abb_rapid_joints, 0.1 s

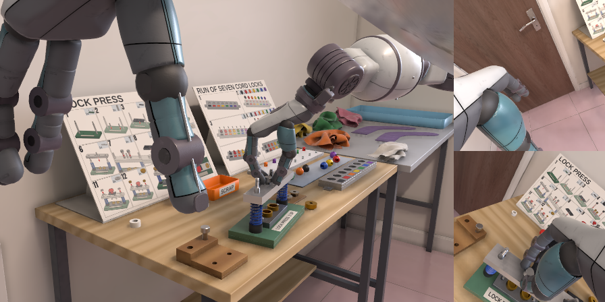R joints 137 56 -96 124 62 -72 66, 710 -162 124, 1 -1 -100, 99 12 1, 10, tips 21 41 153, 34 71 154, 9 72 155. L joints 132 85 -63 123 86 -88 37, 598 428 306, 0 0 -100, -100 0 0, 119, tips 22 14 152, 30 -130 154, 6 -130 154. Torso joints 269. Base. Camera 396 625 387, 45 -86 -24, -88 -47 2
T_ROB_R: MoveAbsJ [137.5,56.2,-96.1,124.0,62.5,-72.1,65.9], vmax, fine, tool0;
T_ROB_R: g_MoveTo 10.5;
T_ROB_R: Set_thumb [21.1,40.8,152.9];
T_ROB_R: Set_index [33.5,71.1,154.2];
T_ROB_R: Set_middle [8.6,72.3,154.6];
T_ROB_L: MoveAbsJ [132.1,85.2,-62.7,122.6,85.6,-87.8,36.9], vmax, fine, tool0;
T_ROB_L: g_MoveTo 119.0;
T_ROB_L: Set_thumb [21.5,13.6,151.9];
T_ROB_L: Set_index [29.9,-129.6,153.6];
T_ROB_L: Set_middle [5.8,-130.2,154.5];
Set_torso [268.9];
Set_base [0.0,0.0,0.0];

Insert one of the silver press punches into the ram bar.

T_ROB_R: MoveAbsJ [137.5,56.2,-96.1,123.9,62.5,-72.1,65.8], vmax, fine, tool0;
T_ROB_R: g_MoveTo 12.3;
T_ROB_R: Set_thumb [21.6,40.4,152.9];
T_ROB_R: Set_index [33.5,73.1,154.2];
T_ROB_R: Set_middle [8.6,74.3,154.6];
